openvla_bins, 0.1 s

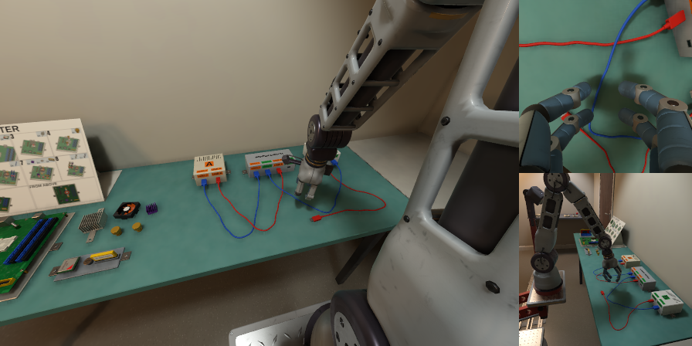R 150 50 605, -2 57 82, 27 -79 55, 30, tips 19 -23 147, 18 23 147, -18 23 147, -18 -23 147. Base. Head -13 40. Camera 514, 0 -77 -64

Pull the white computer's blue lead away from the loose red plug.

136 135 122 119 115 109 61 128 128 128 128 128 128 128 128 128 128 128 128 128 128 128 128 128
